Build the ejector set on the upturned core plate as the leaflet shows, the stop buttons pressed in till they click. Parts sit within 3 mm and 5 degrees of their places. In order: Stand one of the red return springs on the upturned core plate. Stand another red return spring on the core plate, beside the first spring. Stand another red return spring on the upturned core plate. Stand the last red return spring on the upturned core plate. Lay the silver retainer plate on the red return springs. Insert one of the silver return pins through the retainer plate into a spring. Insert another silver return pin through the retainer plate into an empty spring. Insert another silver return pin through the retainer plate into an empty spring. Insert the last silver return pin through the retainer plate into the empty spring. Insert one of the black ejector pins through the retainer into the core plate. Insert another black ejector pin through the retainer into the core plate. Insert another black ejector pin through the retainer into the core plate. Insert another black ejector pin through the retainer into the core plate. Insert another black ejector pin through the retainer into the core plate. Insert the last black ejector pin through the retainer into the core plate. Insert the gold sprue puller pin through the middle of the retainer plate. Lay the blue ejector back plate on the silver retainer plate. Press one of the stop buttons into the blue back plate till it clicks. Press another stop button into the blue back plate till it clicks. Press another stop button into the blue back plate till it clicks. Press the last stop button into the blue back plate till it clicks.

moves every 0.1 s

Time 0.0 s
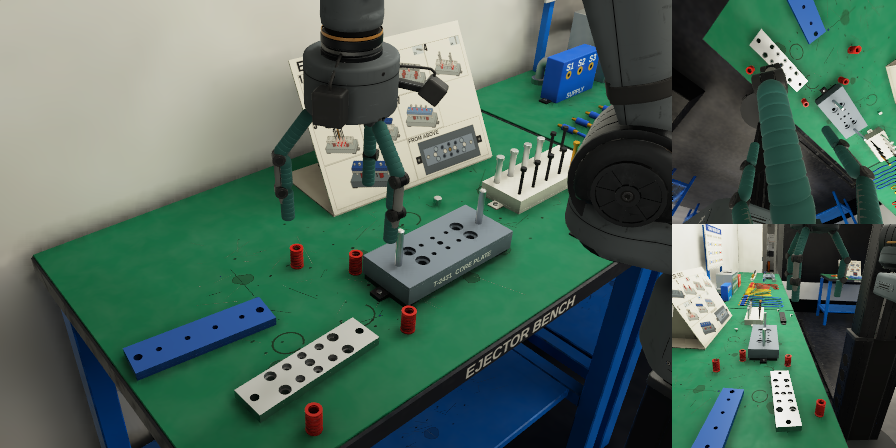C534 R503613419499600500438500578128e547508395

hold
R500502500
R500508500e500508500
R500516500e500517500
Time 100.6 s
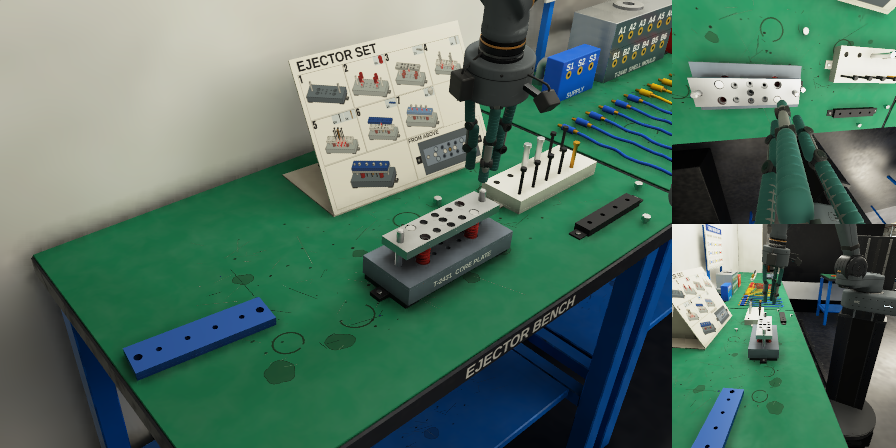C534 R558636490501599511513489599028e598535449

R501500502490507501500
R500500502494504501500
hold
hold
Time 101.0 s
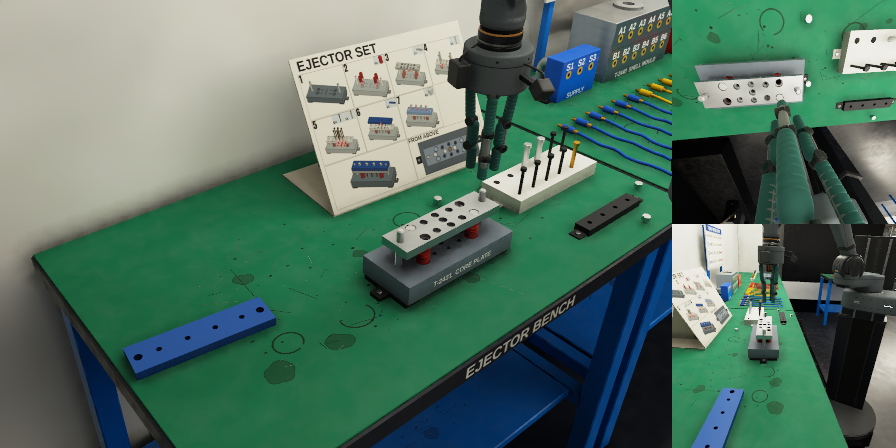C534 R558636490500600500520500598028e598536455

hold
hold
R501500502500501500503
R504501506
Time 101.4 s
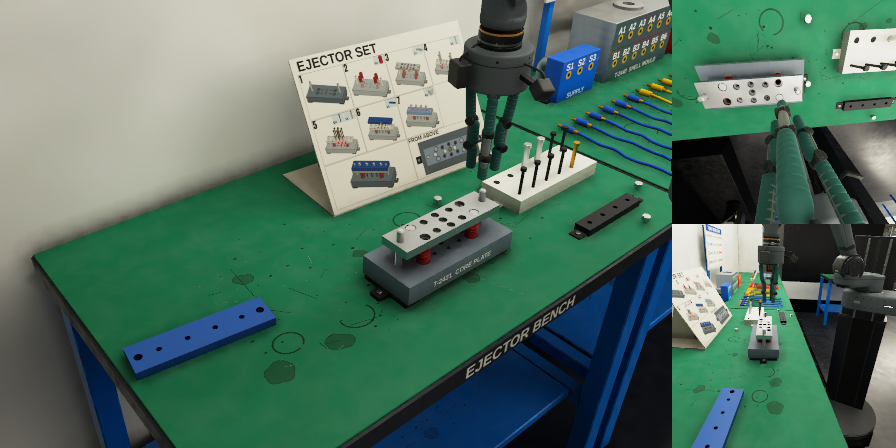C534 R559636491500600500521500598030e598536455

R509501515
R514501525
R520501535
R524501541
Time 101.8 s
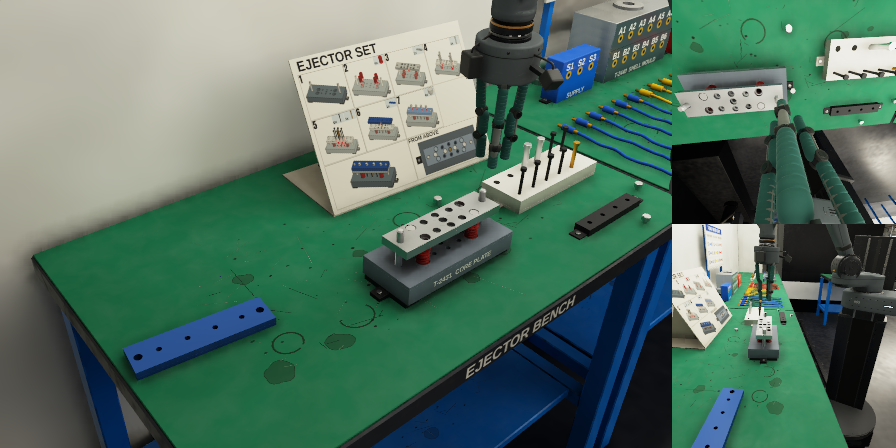C534 R566636503500600500521500598031e600537462

R526501544
R527502545
R527502546
R527502545
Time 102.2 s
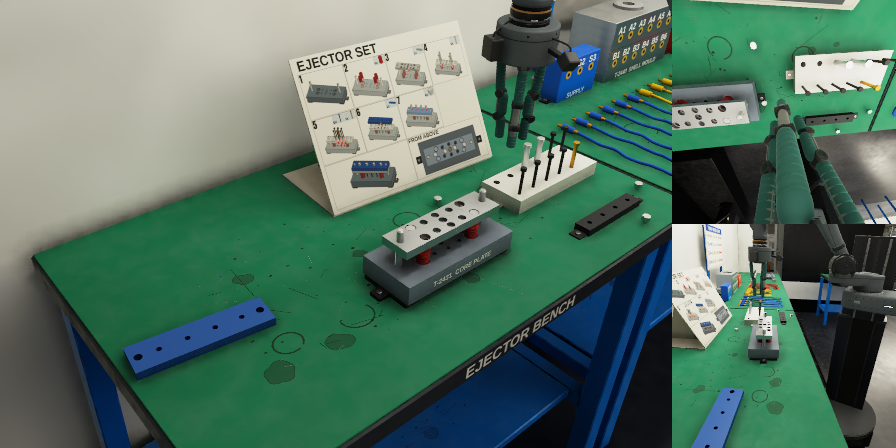C534 R578637523500600500521500598031e605540475

R526501545
R526502545
R526504545
R525508543
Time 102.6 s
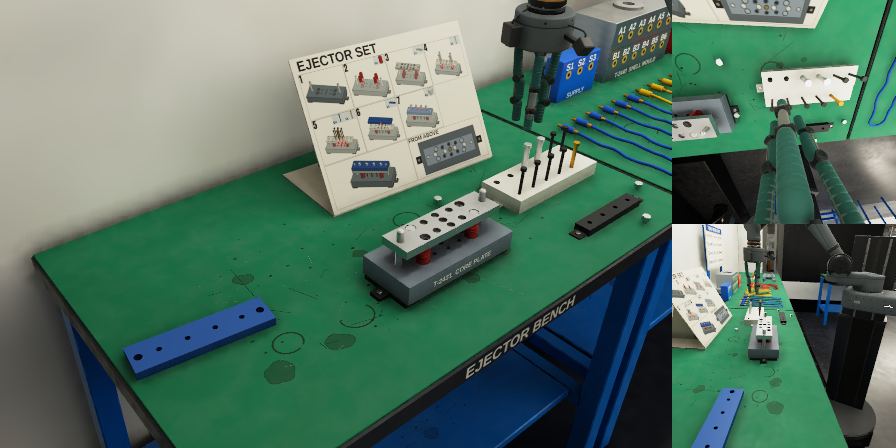C534 R590638542500600500521500598031e611545489

R521518537
R516527529
R510531518501501500500
R505529509
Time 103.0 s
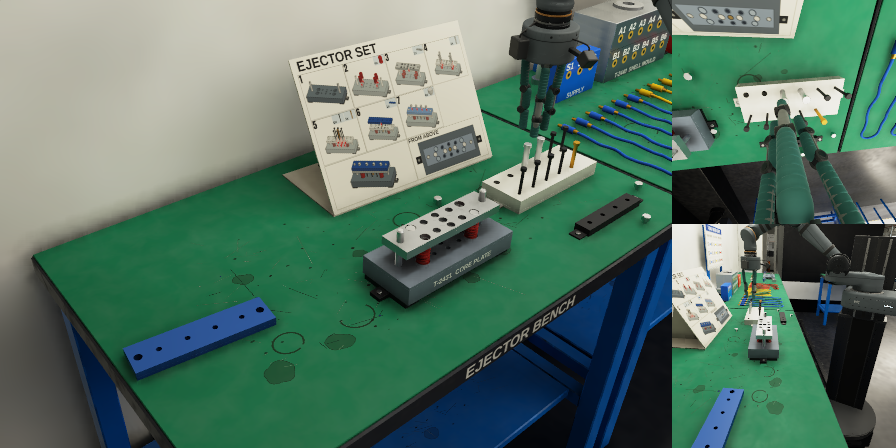C534 R596650553500600499521501598031e614554501

R501520503
R499509500
R499503500
hold
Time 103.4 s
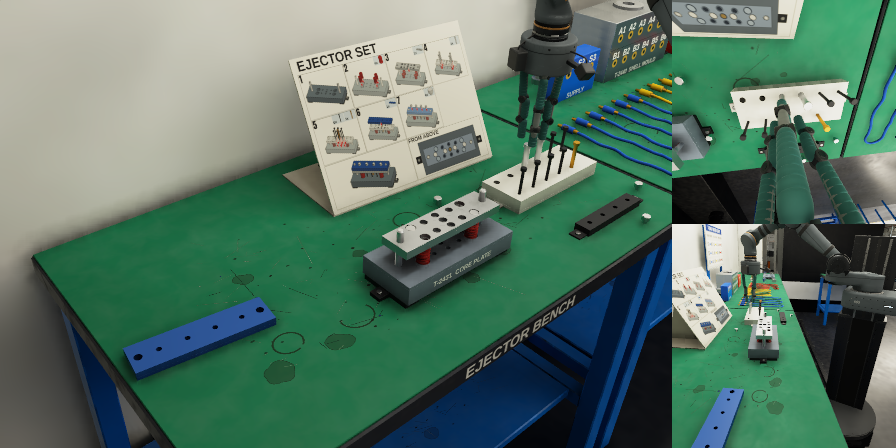C534 R596654554500600500522500598031e614556503

R500500500
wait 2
R499501501
R498503502
R498507503
